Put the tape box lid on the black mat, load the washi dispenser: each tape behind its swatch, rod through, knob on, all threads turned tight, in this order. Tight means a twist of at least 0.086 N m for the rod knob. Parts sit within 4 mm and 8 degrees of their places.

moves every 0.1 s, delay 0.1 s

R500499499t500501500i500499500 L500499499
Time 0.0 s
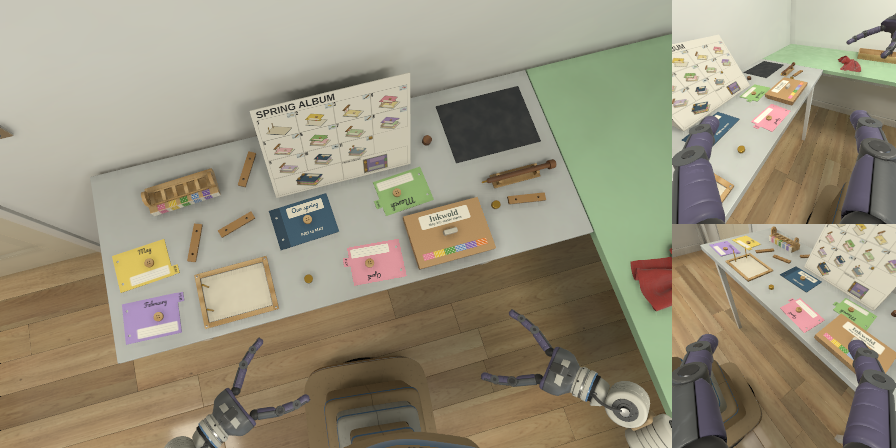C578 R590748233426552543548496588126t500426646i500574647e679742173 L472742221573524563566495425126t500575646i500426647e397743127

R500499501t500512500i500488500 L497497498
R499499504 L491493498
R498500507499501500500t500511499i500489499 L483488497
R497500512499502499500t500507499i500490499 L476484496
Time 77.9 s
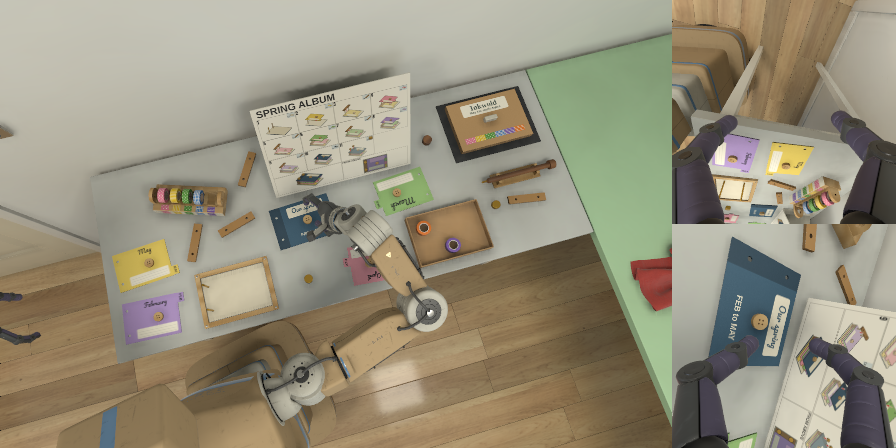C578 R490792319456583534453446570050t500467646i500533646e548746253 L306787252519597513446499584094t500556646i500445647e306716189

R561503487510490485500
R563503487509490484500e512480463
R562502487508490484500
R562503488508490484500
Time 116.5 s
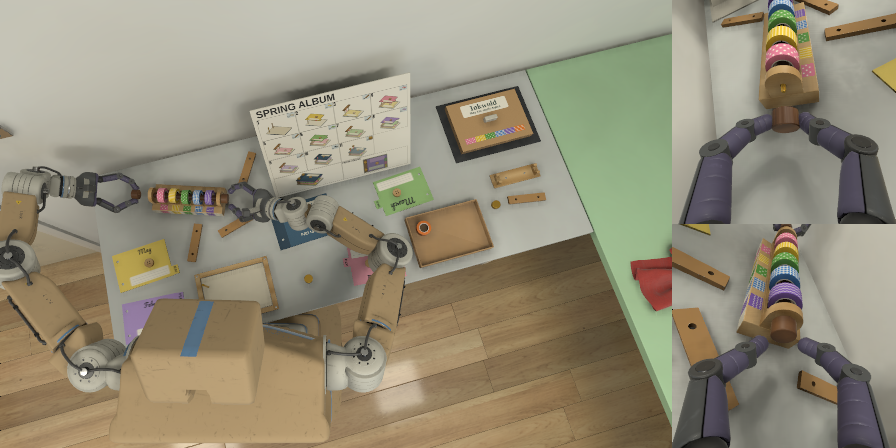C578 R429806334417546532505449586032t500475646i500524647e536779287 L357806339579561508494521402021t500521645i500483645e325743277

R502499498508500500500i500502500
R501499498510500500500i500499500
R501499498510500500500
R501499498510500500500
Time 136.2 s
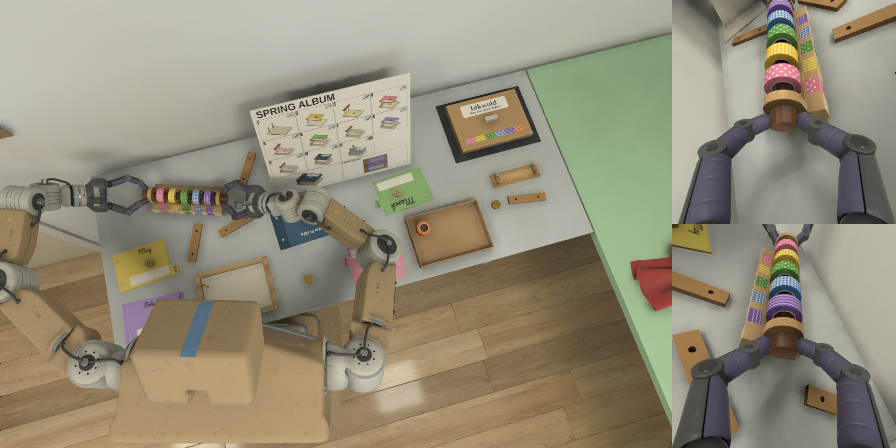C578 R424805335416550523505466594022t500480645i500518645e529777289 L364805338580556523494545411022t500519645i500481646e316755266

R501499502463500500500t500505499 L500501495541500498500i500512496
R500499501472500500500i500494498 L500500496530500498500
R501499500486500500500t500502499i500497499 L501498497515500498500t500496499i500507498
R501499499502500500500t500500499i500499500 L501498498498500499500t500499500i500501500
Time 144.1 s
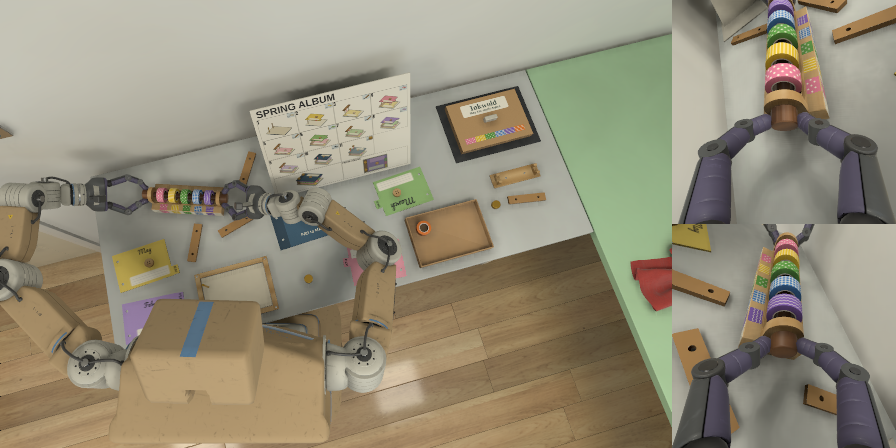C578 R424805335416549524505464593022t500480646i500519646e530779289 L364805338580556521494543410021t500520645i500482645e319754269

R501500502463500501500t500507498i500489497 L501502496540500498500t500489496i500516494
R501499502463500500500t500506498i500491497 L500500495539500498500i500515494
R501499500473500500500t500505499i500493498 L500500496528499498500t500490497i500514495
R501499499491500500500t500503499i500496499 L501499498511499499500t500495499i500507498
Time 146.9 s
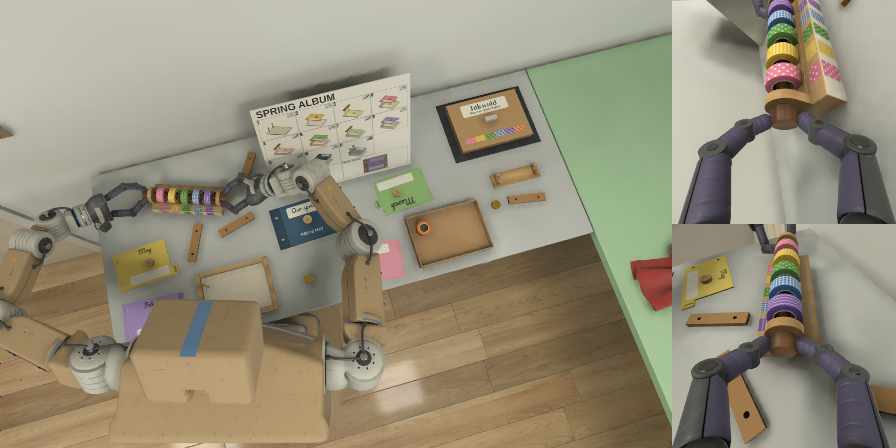C578 R424805335415552496505515599023t500480646i500519646e516768294 L364806338582534547496584446022t500520646i500481646e308763247

R501499496534500499500t500496500i500504500 L502498502465500501500t500503500i500497500
R501498496538500499500e529522489 L502496502460500502500
R502498496529500500500i500502500 L502495500468500502500
R501499497521500500500i500501500 L502496499476500501500i500499500
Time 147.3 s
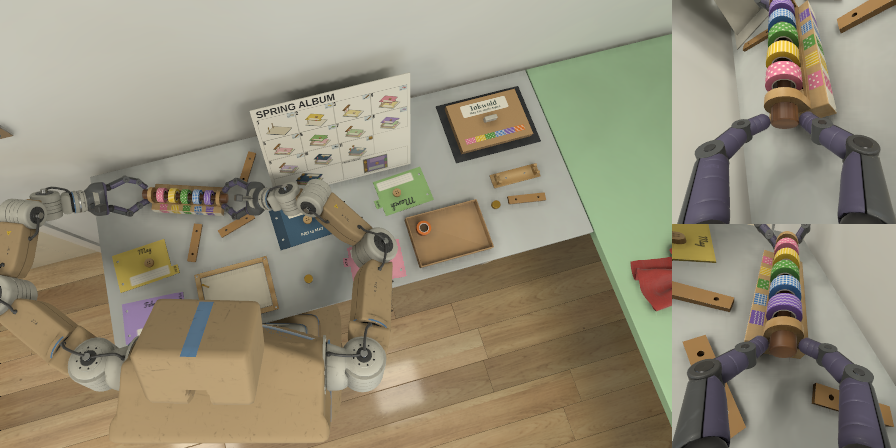C578 R424805335416551520505470595030t500476646i500523646e527776290 L364805339581553527495551414028t500523646i500478646e313759261

R500499497518500500500t500499500i500501500 L503498498480501501500i500499500
R501500498518500500500 L503498499481501501500t500501500i500498500
R501499498517500500500t500504500i500496500 L503497501481500502500t500497500i500503501
R502499498516500500500t500507498i500490497 L501495502483499502500t500494498i500509498
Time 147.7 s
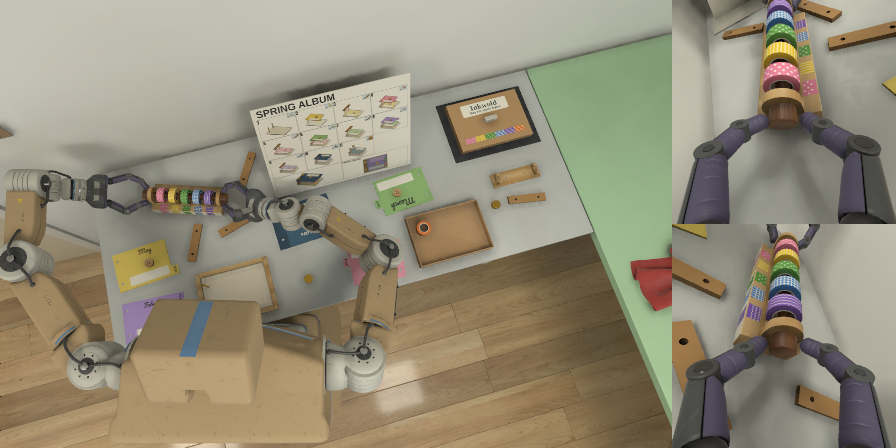C578 R424805334417544534504445583032t500475646i500524646e531782287 L364806339580559509494522403030t500524646i500477646e327750279

R501500497513500500500t500504500i500496500 L500495500487500502500t500484495i500522492
R500499498503500500500t500507498i500490497 L501497497497500501500t500476489i500533483
R500498500491500500500t500513496i500482494 L502500496509500500500t500482493i500524489e484504489
R500497500484500501500t500515494i500477491 L502501495516500499500t500488496i500517494e468513475
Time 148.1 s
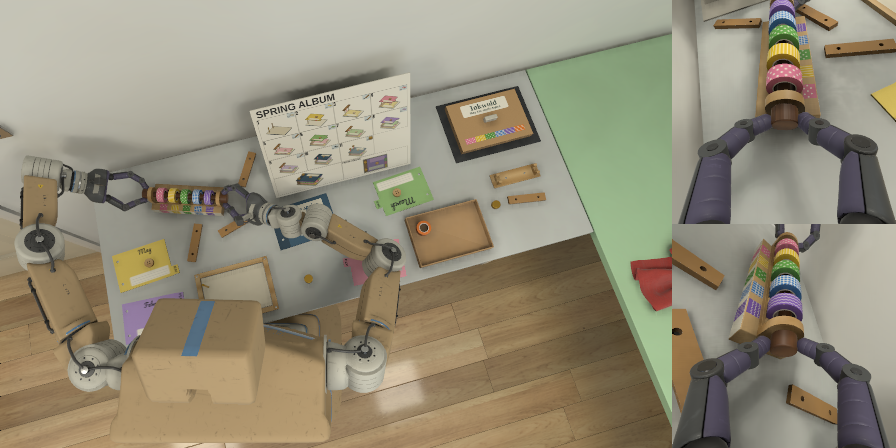C578 R424805334417541538504436577023t500479645i500519646e533785285 L364805339579561502494511401021t500520645i500482645e337745286

R501498500482500501500t500513495i500481492 L501499495519501499500t500489496i500516494e460518465
R501498500482500500500i500482493 L501497496520500500500
R501498500482500500500t500511496i500484494 L501498497520499500500
R501498500480500501500t500510497i500486495 L501498497521500499500t500490496i500516494
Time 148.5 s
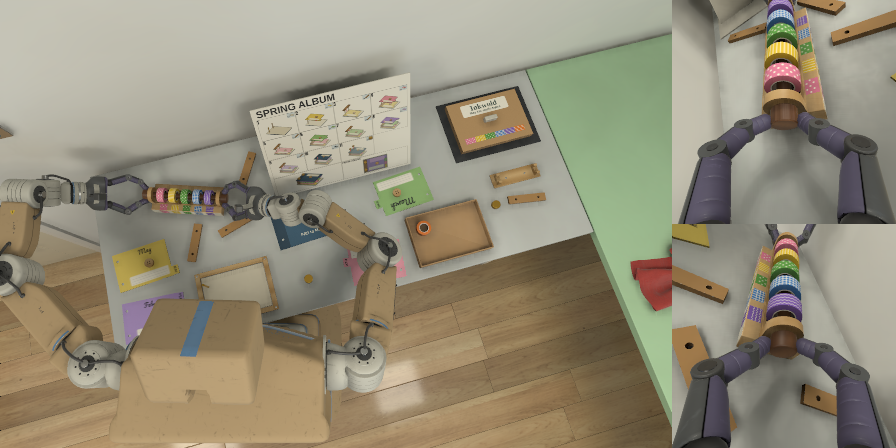C578 R424805334417549526505459591022t500480645i500518645e530780288 L364806338580557519494539408022t500520645i500481645e320753272

R501499502471500501500 L502500497531500498500
R501499502461500501500t500509497i500487496 L501501496542500498500
R501499501465500500500i500488496 L501499495537500498500
R501499500479500500500 L501499496524500498500
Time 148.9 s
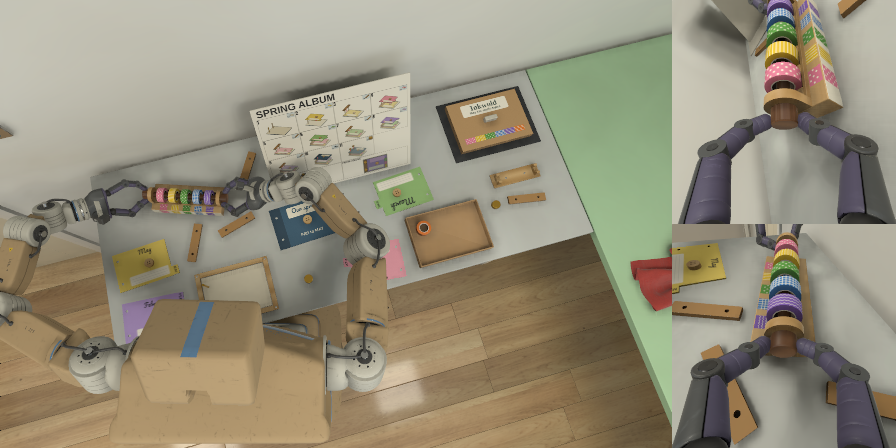C578 R424805335415553502506506600022t500480645i500519646e521773292 L364806338581540543495578437022t500520645i500482645e309762252

R501499499490500500500t500508497i500488496 L502499498512500498500
Rt500508498i500489497
hold
Rt500507498 L501499498
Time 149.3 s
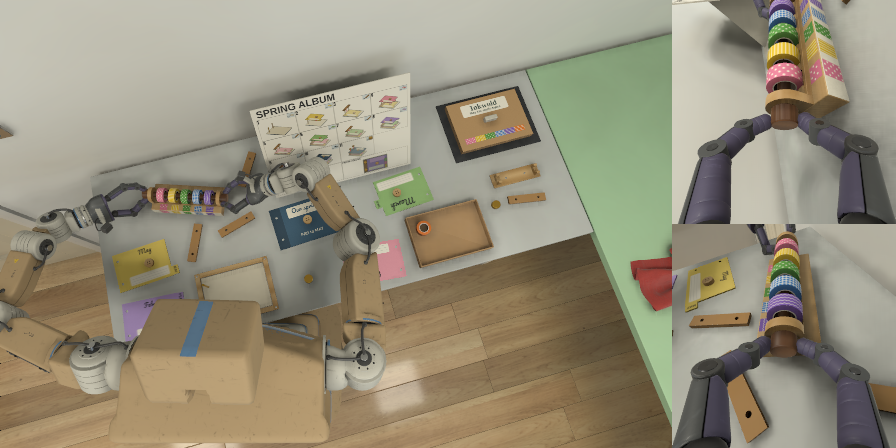C578 R424805335415552494505519598022t500480646i500519646e515767294 L364805338582531548497586450022t500520645i500482645e308764246

Rt500506498i500490497
Rt500505498i500491497
R501499498503500500500t500503499i500495499 L501498499497500500500t500494498i500509497
R501499497509500500500t500501500i500499500 L501497499491500501500t500499500i500501500
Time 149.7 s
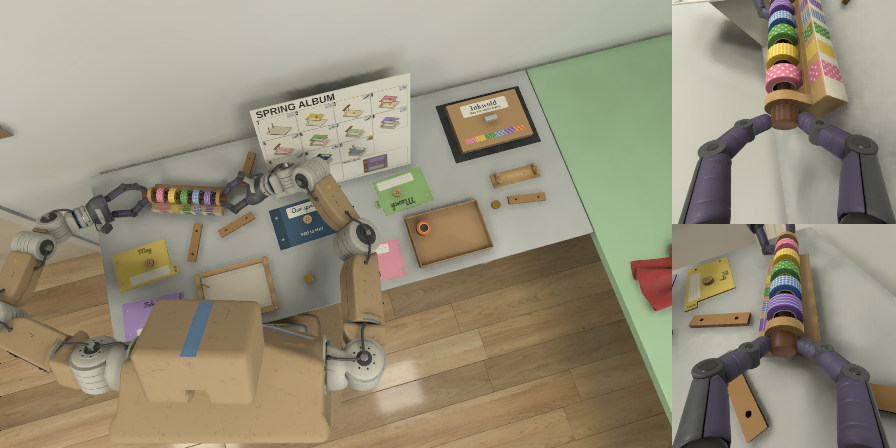C578 R424805335415552495505519598023t500480646i500519646e515767294 L364806338582531548497586449022t500520645i500482645e308765246

R501499497520500500500t500498500i500502500e520514497 L501497500480500501500t500502500i500498500
R501499496534500499500t500496500i500504500 L501498502464500501500t500502500i500497500
R501499495537500499500 L502496502460501502500
R501498496529500500500 L503494500468501502500
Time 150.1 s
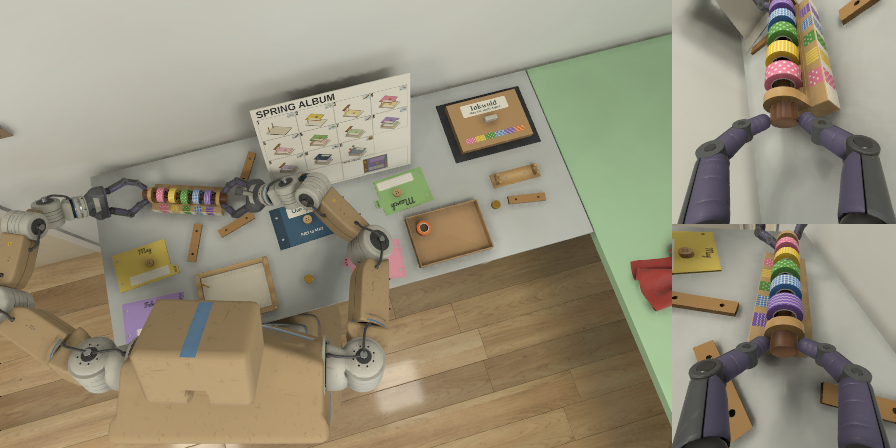C578 R424805335416553515505481598029t500477646i500522646e524774291 L364806339581548533496561421027t500523645i500479646e311762255

R501498497522500500500t500499500 L502496499476500502500i500499500
R501499497519500500500t500499500i500501500 L502498499480501502500t500501500i500498500e534474543
R501500497519500500500 L503498500480501501500i500498501
R501499498517500500500t500501500i500499500 L502497501482499502500i500499501
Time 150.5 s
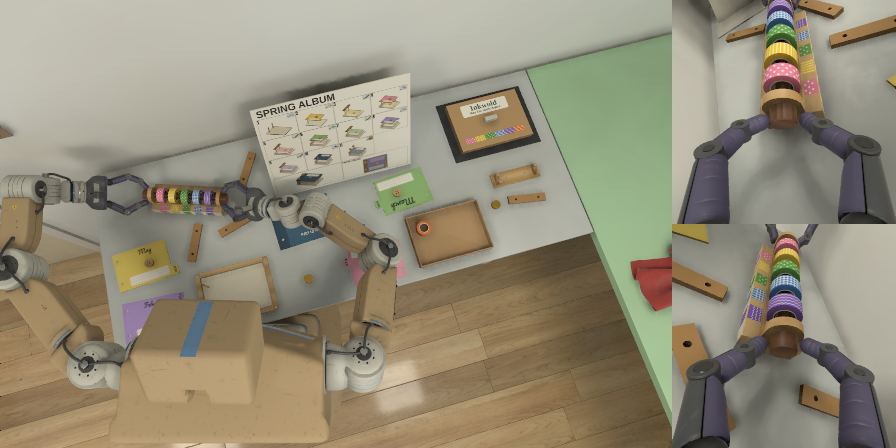C578 R424806334417546531505450586032t500475646i500524646e531781287 L364806338581558512494528404029t500523645i500478646e323752275

R501499498516500500500t500509498i500487497 L501496502483499502500t500492498i500511497
R501499498512500500500t500504500i500495500 L501497499488500501500t500497501i500504501
R500498499500500501500t500506498i500490497 L501498497501501501500t500501501i500500501
R500498500489500501500t500513496i500482493 L502500496511501500500t500493498i500511497e480504486
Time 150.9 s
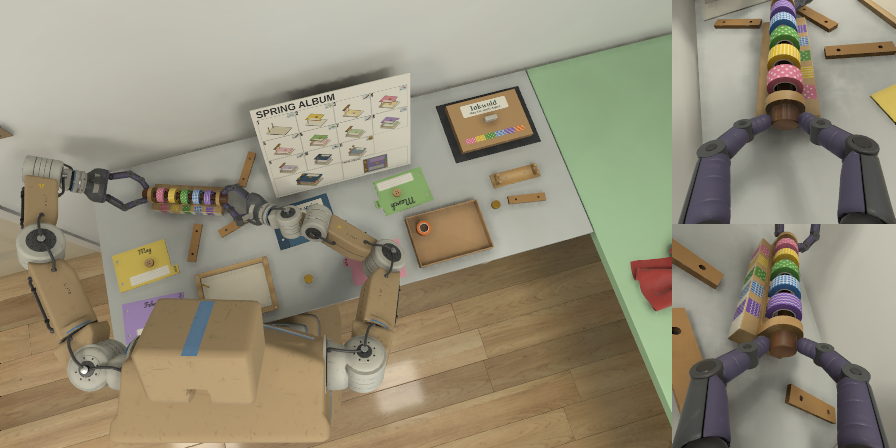C578 R424806334417540540504434575025t500479646i500520646e533785284 L364805339579561500494508400025t500522646i500480646e338745287

R500498500484500501500t500513495i500481492 L502501495517501499500t500485494i500523490e463512472
R501498499482500500500t500513495i500482493 L501500495519500500500e459520463
R501498500481500500500t500512496i500483494 L500498496520499500500i500520492
R501498501481500500500t500511496i500484494 L500498497520499500500t500488496i500518493
